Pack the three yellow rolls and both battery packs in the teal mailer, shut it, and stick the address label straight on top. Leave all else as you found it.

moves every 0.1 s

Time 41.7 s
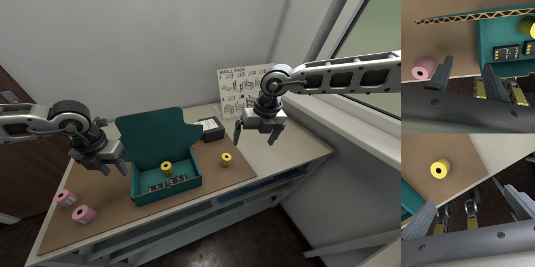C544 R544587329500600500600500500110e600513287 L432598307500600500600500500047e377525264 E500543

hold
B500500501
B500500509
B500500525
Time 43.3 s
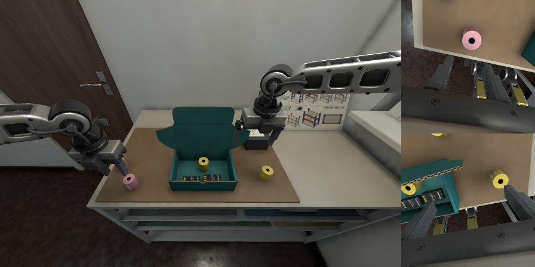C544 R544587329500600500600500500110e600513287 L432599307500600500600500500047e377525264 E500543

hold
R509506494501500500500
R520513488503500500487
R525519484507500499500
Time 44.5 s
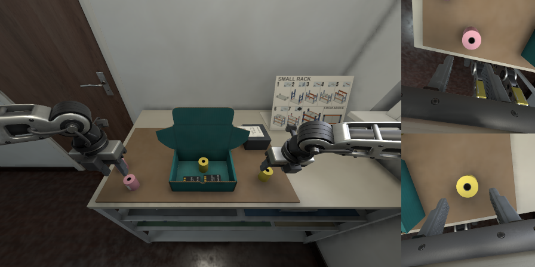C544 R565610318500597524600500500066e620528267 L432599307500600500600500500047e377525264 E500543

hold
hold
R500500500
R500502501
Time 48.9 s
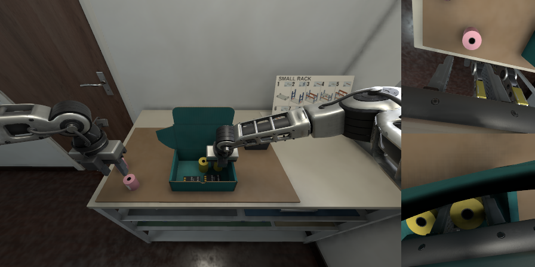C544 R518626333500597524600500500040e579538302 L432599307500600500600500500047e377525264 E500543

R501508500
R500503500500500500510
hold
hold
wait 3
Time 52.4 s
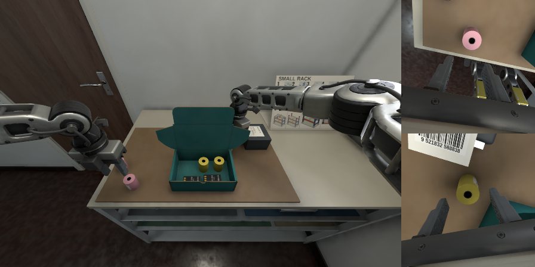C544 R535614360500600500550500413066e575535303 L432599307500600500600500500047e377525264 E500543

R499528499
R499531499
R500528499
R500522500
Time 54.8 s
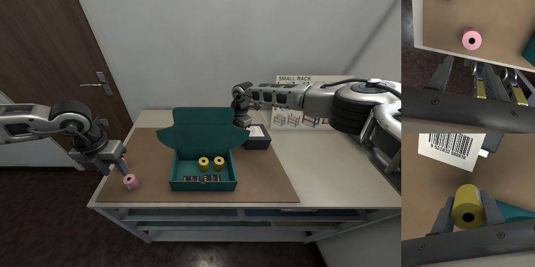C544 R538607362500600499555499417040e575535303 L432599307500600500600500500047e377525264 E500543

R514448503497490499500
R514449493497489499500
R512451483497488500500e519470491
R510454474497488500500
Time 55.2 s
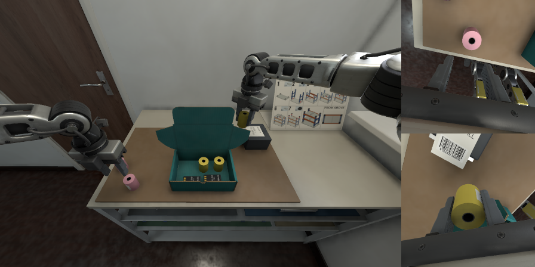C544 R543585357501600496569496428040e581523301 L432599307500600500600500500047e377525264 E500543

R506459467497487499500
R499466461497486498500
R492473456497486498500
R483485455498485498500
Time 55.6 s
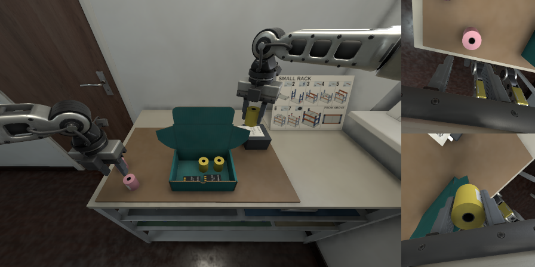C544 R542571339505600493583492445040e591514294 L432599307500600500600500500047e377525264 E500543

R474497458499485498500
R465510464500485498500
R459518470501485499500e481499510
R456524478501486501500
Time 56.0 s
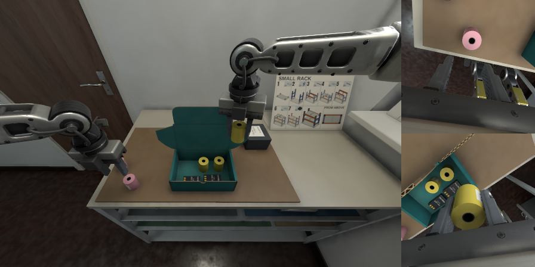C544 R526576324509600496593490465040e587512295 L432599307500600500600500500047e377525264 E500543

R456528486501487502500
R455531494501488502500
R455531500501489502500
R456532504501489503500
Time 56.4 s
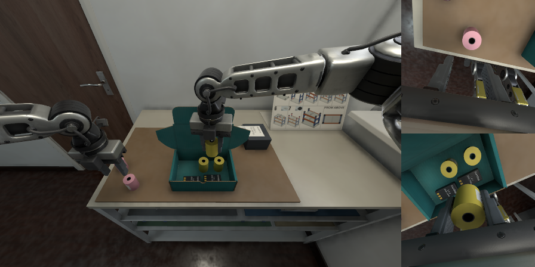C544 R506589322507600498598493483040e572518302 L432599307500600500600500500047e377525264 E500543

R457533508501489504500
R459535511501490504500
R462536512501491504500
R471535510501493504500
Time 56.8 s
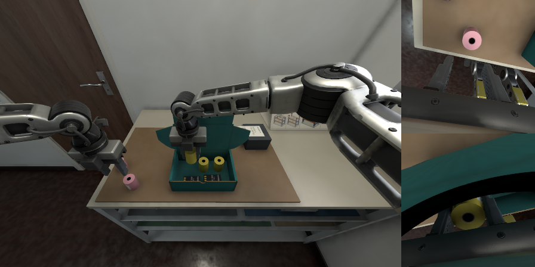C544 R489605326502600500600498497040e556529306 L432599307500600500600500500047e377525264 E500543

R482534508501496503500
R492533505
R498531501e492516499
R500527500500500500500e493513499
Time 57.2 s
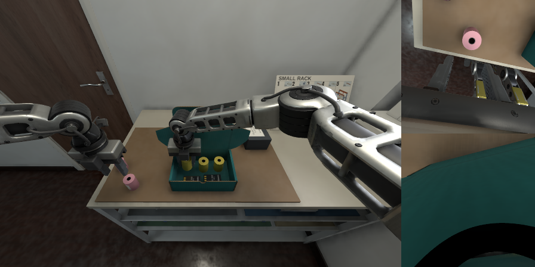C544 R485619328500600500600500500040e550538306 L432598307500600500600500500047e377525264 E500543

R500522500
R501518500
R501515501
R500509500
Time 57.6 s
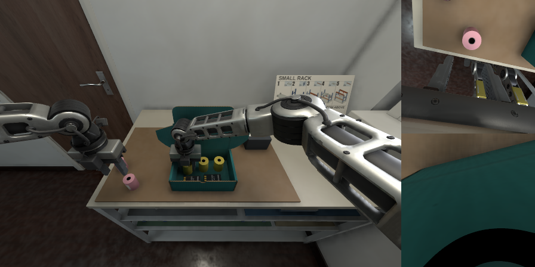C544 R486627328500600500600500500040e548543305 L432598307500600500600500500047e377525264 E500543

R500502500500500500510
hold
R500500500
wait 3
R500487500 L510497505500502499500
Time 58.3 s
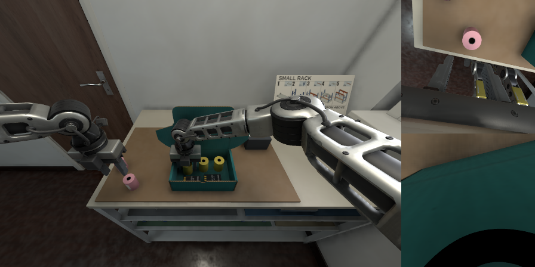C544 R485627328500600500600500500050e548543305 L432598307500600500600500500047e377525264 E500543

R500473500 L522494510500506498504
R501468501 L530493513500511496500
R503470500500499500500 L532494514500515493540
R511475497500495500500 L528496512500514493540
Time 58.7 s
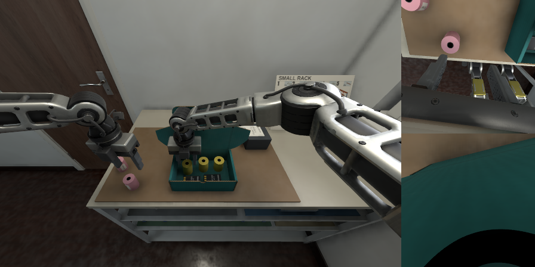C544 R486614328500600500600500500050e551536306 L443595312506600499599493484081e382523273 E500543

R522481494500491501500 L524498509499511495529e513496517
R536483492500487502500 L524499510500509496500
R543483491500485503523 L527499513502510496500
R539485492501488504500 L532499517503512496500
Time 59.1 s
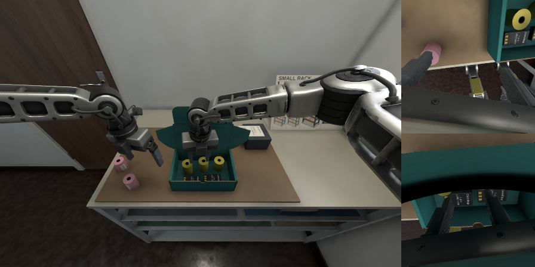C544 R500606325497600501598503518055e568530305 L455595317513599498594487468110e388522281 E500543

R531488494502492504540 L535499520504513496500
R523492496499493503534 L527499521504510497500
R519494497496493503515 L516500518502506498500
R526492498496491503500 L507500511501503499500
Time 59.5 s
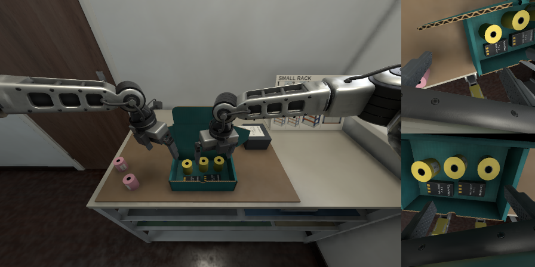C544 R511602323491600499595509530110e582528301 L466595326517599500587485454110e397523289 E500543

R537490500497489503500e533495484
R545488503500490503500
R546488505503492504500
R537490508504494504500
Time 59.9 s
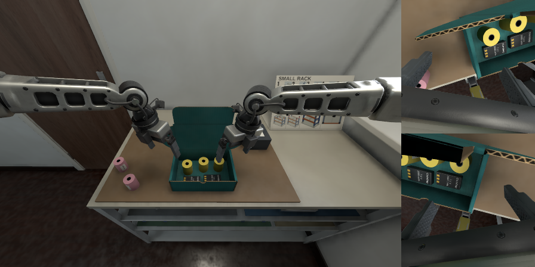C544 R530597324485599497589514544110e599527291 L467595326517598500587485453110e398523290 E500543

R526494509503497503500
R513497506
hold
hold
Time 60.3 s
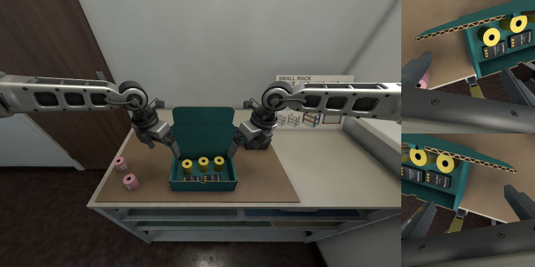C544 R537595326483598500587516547110e605527286 L467595326517598500587485453110e398523290 E500543

hold
R500500509 L500500509
R500500519 L500500518
R499501526 L500500525
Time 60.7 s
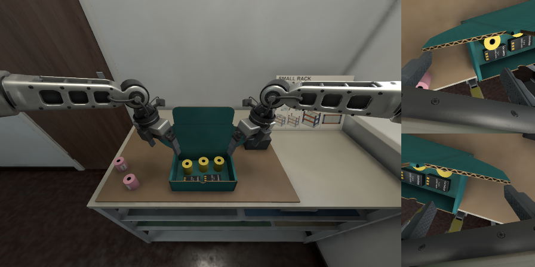C544 R537595330483599500587515546110e603527288 L467595330517598500587485453110e399524291 E500543

R499501528 L500500529e513499509
R500500525 L500500525
R501500519 L500500519
R500500511501500500500 L500500511
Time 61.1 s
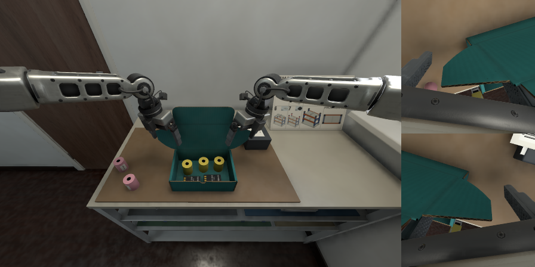C544 R537595341483599499587515546110e598528292 L467595341517598500587484453110e405524295 E500543

hold
hold
R500499499500500500460 L500500499500500500460
R500500500500500500460 L500500500500500500460
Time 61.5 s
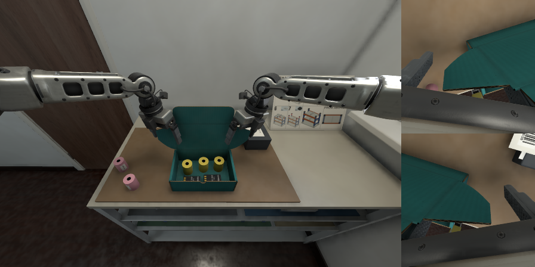C544 R537595342483599500587515547098e597528293 L467595342517598500587485453092e405524295 E500543

R500500500500500500460 L500500500500500500460
R500500500500500500477 L500500500500500500477
hold
hold
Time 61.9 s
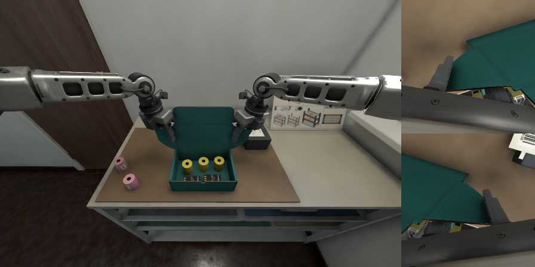C544 R537595342483599500587515547047e597528293 L467595342517598500587485453047e405524295 E500543

R500500500500500500488 L500500500501500500488
R501500498501500500500 L499500498502499500500
R501500496503501500489 L499500495502498500489
R501500493504503499500 L499500493503498501500
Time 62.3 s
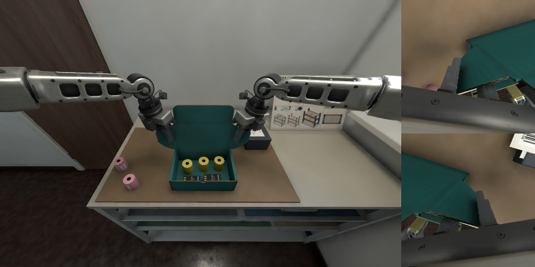C544 R537595341483598502587514547026e599528292 L467595341518598502587485454025e404524294 E500543

R502500492504504499490e507492494 L499500492504496501490
R501500491503507499500e507493494 L500500490503493501490
R501500490503510498493 L500500490503490502494
R498501489503514497500 L502500489502486502500
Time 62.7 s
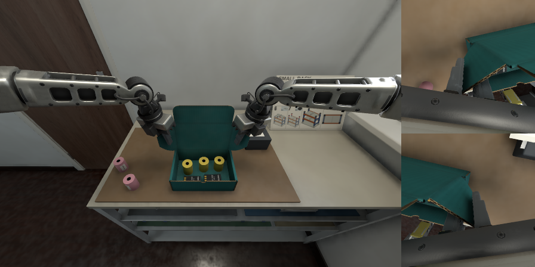C544 R536595337485598509591511540015e601526290 L468595337515598510591490461014e402522292 E500543

R497501490502518497494 L503500489502482503494
R495500491500519496500 L506500491500482504500
R494500492499518496495 L507500493499482504500
R492501493498516495500 L508501494498484504496
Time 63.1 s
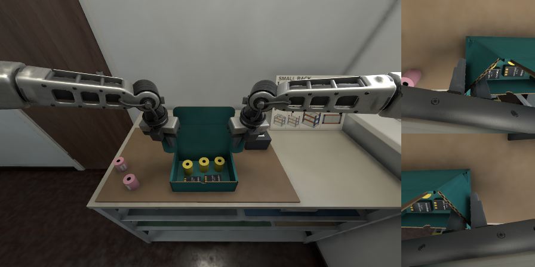C544 R533595333493599514599505516008e598524291 L471595333507599514599495484010e405519294 E500543

R492501495497514496500 L508501494497487504495
R493501497498510497500 L507500497497490503500
R493501497498507497500 L506501498498493502500
L503501499499495501500
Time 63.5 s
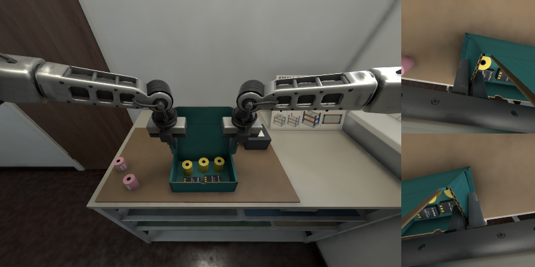C544 R529595332499599512600500501004e592523295 L475595332500599512600500498003e411518297 E500543

R498501498500501499495 L501501498500498500500
R500503496506500500500 L501503496505499500500
R501506494512500500500 L500506493511500500500
R501507492514501500500 L500508492514500500500e496495497
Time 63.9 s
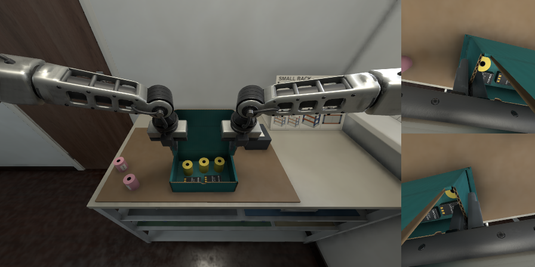C544 R529596330500598521600500500002e594523294 L475596330500598522600500500003e411518297 E500543

R500508492515501499500 L500509492514499500500
R500509493515500499500e500502500 L500510492514499500500
R500510493514500499500e501504501 L499510492514500500500
R500511493514500500500e499508502 L499511493514500500500
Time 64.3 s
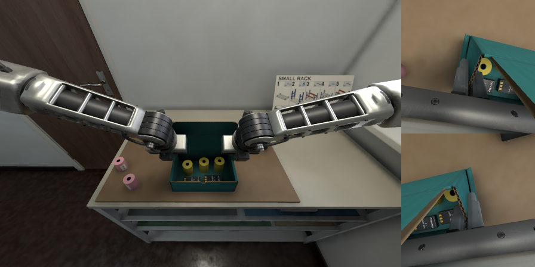C544 R529599327500589545600500500002e595524294 L475599327500590545600500500003e411518297 E500543

R501511493514500500500e496512503 L500512493514500500500
R500512494513500499500e494517505 L500512494515500500500
R500512495512501500500 L500513494514499500500
R500512495512501500500 L500512495513499500500
